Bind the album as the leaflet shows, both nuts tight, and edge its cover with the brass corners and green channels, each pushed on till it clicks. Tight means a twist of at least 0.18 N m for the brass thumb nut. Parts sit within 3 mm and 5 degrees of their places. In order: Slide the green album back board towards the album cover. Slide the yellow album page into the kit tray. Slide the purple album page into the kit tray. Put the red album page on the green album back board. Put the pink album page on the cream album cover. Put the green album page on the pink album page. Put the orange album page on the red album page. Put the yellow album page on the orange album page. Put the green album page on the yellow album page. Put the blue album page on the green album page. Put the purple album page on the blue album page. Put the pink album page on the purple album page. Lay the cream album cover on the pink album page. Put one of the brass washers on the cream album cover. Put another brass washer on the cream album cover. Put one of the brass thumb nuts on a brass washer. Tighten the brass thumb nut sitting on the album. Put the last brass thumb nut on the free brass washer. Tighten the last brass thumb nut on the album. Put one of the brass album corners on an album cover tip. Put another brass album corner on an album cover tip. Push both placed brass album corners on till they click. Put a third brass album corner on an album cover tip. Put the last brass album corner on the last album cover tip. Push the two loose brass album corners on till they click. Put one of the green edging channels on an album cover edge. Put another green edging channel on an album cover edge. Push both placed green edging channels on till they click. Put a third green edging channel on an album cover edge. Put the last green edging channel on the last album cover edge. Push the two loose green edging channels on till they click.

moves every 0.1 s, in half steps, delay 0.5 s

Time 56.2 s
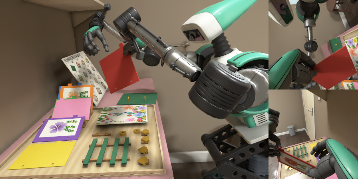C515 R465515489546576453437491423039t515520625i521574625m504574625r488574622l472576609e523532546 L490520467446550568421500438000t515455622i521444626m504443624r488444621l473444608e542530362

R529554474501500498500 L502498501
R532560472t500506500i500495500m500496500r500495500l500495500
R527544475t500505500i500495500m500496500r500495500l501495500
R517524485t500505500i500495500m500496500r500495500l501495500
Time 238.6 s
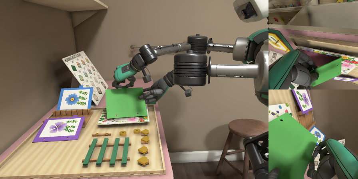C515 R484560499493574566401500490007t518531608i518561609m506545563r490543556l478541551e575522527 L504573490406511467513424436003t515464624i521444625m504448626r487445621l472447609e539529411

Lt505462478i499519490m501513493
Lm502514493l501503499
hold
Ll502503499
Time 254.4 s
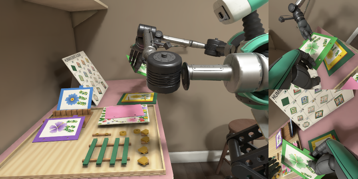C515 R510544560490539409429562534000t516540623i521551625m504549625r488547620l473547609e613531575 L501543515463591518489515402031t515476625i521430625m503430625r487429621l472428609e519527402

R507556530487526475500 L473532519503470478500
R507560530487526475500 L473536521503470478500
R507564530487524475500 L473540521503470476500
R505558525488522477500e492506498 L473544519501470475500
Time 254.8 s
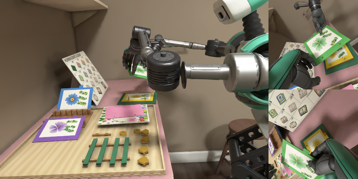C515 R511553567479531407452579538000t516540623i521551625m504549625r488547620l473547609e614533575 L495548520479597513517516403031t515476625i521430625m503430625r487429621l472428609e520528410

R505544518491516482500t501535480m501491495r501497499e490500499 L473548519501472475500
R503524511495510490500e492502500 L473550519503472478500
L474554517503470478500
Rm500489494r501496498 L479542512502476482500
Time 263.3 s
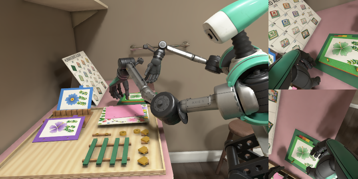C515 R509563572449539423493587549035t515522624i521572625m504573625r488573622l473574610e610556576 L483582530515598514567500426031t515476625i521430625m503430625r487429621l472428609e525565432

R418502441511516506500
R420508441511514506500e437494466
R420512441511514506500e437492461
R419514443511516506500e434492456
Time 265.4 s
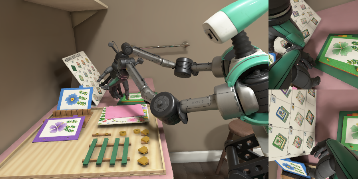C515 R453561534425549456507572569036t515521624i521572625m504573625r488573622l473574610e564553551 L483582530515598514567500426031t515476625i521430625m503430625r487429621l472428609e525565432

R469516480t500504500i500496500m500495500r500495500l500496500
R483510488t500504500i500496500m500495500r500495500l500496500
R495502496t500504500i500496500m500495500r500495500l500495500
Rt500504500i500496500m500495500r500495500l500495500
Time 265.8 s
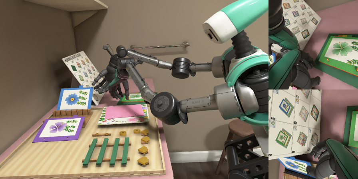C515 R443565530426548453505574567027t515526624i521569625m504568625r488569622l473572610e557551542 L483582530515598514567500426031t515476625i521430625m503430625r487429621l472428609e525565432

Rt500504500i500495500m500495500r500495500l500494500
Rt500504500i500495500m500495500r500495500l500494500
Rt500505500i500495500m500495500r500495500l500494499
Rt500505500i500495500m500495500r500495500l500494499
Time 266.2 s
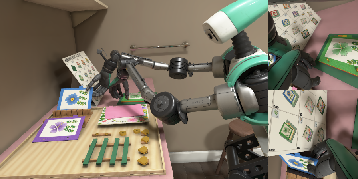C515 R438568526426548453505574567018t515530624i521564625m504563625r488564622l473568610e555550537 L483582530515598514567500426031t515476625i521430625m503430625r487429621l472428609e525565432

Rt500505500i500495500m500495500r500495500l500494500
Ri500495500
Rt500508497i499497498m500498498r500496500l500495500
Rt502524489i499490495m500494496r501496498
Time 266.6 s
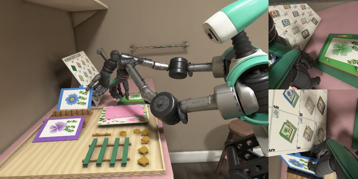C515 R438568526425547453505574567006t515536624i521558625m504556625r488557622l473560610e555550537 L483582530515598514567500426031t515476625i521430625m503430625r487429621l472428609e525565432

Rt505537479i498483491m500490494r501494497
Rt506540476i498481490m501489494r501492496
Rm501488494r501493497
hold
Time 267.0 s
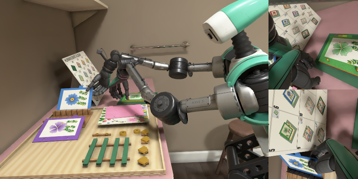C515 R438568527425547453505574567000t515538625i521553626m504552626r487552622l473554610e555550537 L483582530515598514567500426031t515476625i521430625m503430625r487429621l472428609e525565432

Ri497481490r502493497
hold
hold
hold
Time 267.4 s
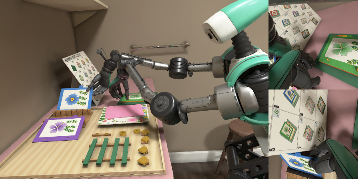C515 R438568526426547453505574567000t516541624i523552624m504552625r487552622l473551609e555550537 L483582530515598514567500426031t515476625i521430625m503430625r487429621l472428609e525565432

R500498500
hold
hold
R501482490509502499500t506538477m504487493r501493496 L509496484e492504479
R500466481520500498500 L518492468e483508459
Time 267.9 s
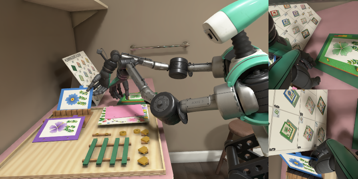C515 R438568527425548453505574568000t515541624i520552624m501552625r488552622l473551609e555550537 L483582530515598514567500426031t515476625i521430625m503430625r487429621l472428609e525565432

R498446474523500499500 L523488459e485512455
R500434475521500498500 L523488459
R507426483507500498500r500496498 L523488461
R517432493490498497500 L523490461
R525450500475498499500t504537477i499478489m503490494r500499500 L520488464
R529468501467498498500 L518488468
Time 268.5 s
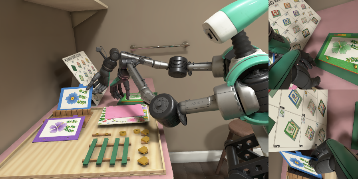C515 R437564525426552458505567574000t515541624i520552624m501551625r488551621l473551609e553546534 L485581526514598514567501426031t515476625i521430625m503430625r487429621l472428609e522567426

R533476502465496497500e517506539 L515486471
R539474504465496499500 L514484477
R554466515465496499500 L510484480
R569462526465496499500 L509484486e492488485
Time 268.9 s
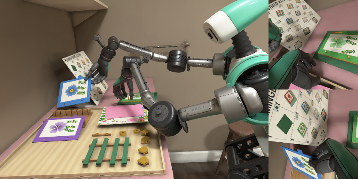C515 R440550521427554458506566575000t516542624i520553625m502550624r488548620l473551609e553539532 L490578517515598514567501426031t515476625i521430625m503430625r487429621l472428609e521571419

R579460542468498501500t503537478m503489493 L506486489e488482484
R579464554472498502500 L505488491e490482486
R578472564474500502500 L504488493
R574478571478502504500m498491496 L502484492
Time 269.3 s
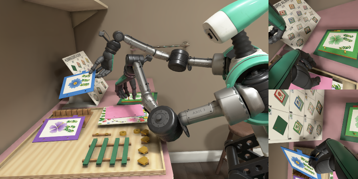C515 R447544522428542444505583556000t516542623i521554625m502550624r488548620l473551609e557542542 L492575511515598514567501426031t515476625i521430625m503430625r487429621l472428609e520572415

R573490575482502505500 L501482498
R570500577486502506500 L496482505
R572514577490504505500m499490494 L493488517
R573524573494506506500e582532545 L488496526
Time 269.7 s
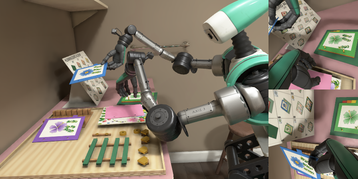C515 R461536529428529437504592538000t517542624i522553625m507551624r488549620l473551609e565547552 L493573509515598514567501426031t515476625i521430625m503430625r487429621l472428609e519569412

R573534567498506506500e590532541 L484500531
R573544561500504506500m501489494e594528536 L484500531
R570556551503502505500 L484502531
R569560547505502504500 L484502531
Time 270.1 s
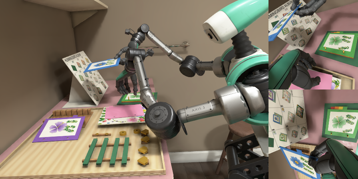C515 R479533547426517435501597524000t517542623i522554625m505551625r488549621l473551609e581556565 L493569509515598514567500426031t515476625i521430625m503430625r487429621l472428609e518567414

R567566540508502502500t502537478m503488493 L484502531
R564570535510502503500 L484500531
R559570527512500502500e594504500 L484500531
R554572523513498500500m498492495e569528488 L487502529
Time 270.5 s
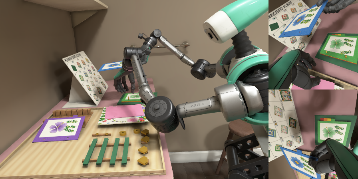C515 R494542561422512438497597523000t516542623i522554625m502551624r488549621l473551609e602563573 L490570516515598514567500426031t515476625i521430625m503430625r487429621l472428609e519564419

R552578523511498499500e555550478 L485504529e504478522
R552582523511500499500 L484504531e503470518
R537558516508500500500m499490494 L489500522e500478513
R517524507 Le501492504
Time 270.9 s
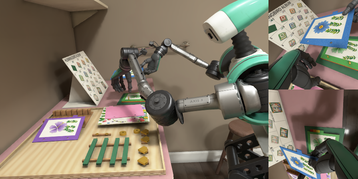C515 R508556570420514441495596529000t517542624i522553625m508551624r488548620l473551609e624564575 L486570523515598514567500426031t515476625i521430625m503430625r487429621l472428609e520560426

hold
hold
hold
hold
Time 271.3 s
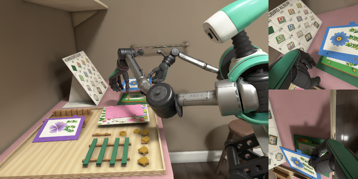C515 R519572575420519442495593537000t516542623i522553625m505551624r488549621l473551609e635574570 L483571529515598513567500426031t515476625i521430625m503430625r487429621l472428609e521555430

R498506487501502503500
R496512474503504505500
R495514469503506505500
R494514471501506504500
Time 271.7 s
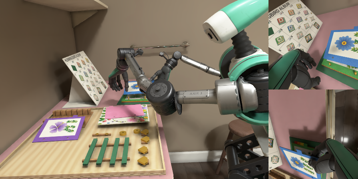C515 R520574575421519442495592538000t516542623i522553625m505551624r488549621l473551609e635574570 L483571529515598514567500426031t515476625i521430625m503430625r487429621l472428609e521555430

R497508482501502504500
R500504494
hold
hold
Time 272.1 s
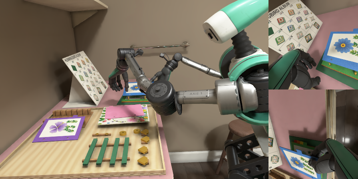C515 R519575572419518444493592539000t516542623i522553625m505551624r488549621l473551609e636576569 L483571529515598514567500426031t515476625i521430625m503430625r487429621l472428609e521555430

hold
R500500500
R500502500497502501500
R500506500
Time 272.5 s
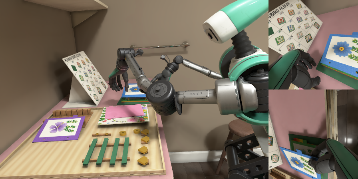C515 R519577569418517446492591540000t516542623i522553625m505551624r488549621l473551609e637579567 L483571529515598514567500426031t515476625i521430625m503430625r487429621l472428609e521555430

R500508500
R500510500
R500508500t501536479i497477488r500499500
R500506500
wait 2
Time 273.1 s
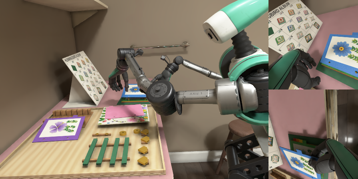C515 R519578569417516446492592539000t516542623i522553625m505551624r488549621l473551609e637580566 L483571529515598514567500426031t515476625i521430625m503430625r487429621l472428609e521555430

Rr501497499
hold
R501494498503500499500
R501492498503500497500
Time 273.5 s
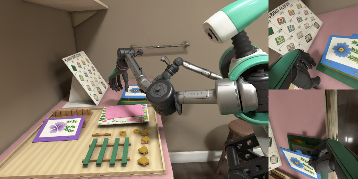C515 R518580569417516446492592539000t516542623i522553625m505551624r488549621l473551609e637581566 L483571529515598514567500426031t515476625i521430625m503430625r487429621l472428609e521555430

R502498501
R502504501
hold
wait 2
Rt499520492i498488495m500495498r500499499
